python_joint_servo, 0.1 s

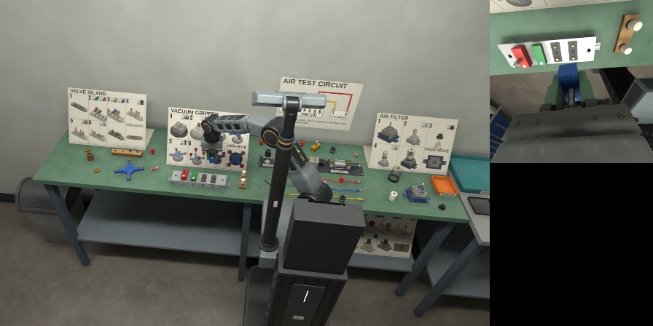R joints -60 35 81 0 65 53, 325 456 179, 0 -1 -100, 12 -99 1, 26. Torso joints 532. Base. Camera -927 255 1323, 73 3 -68, 9 -99 5
arm.servo_j([-1.046, 0.614, 1.405, -0.002, 1.129, 0.922])
arm.gripper.move(0.026)
torso.move(0.532)
base.move(0.000, 0.000, 0.000)

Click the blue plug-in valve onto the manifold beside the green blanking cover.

arm.servo_j([-1.086, 0.726, 1.297, 0.006, 1.115, 1.036])
arm.gripper.move(0.017)
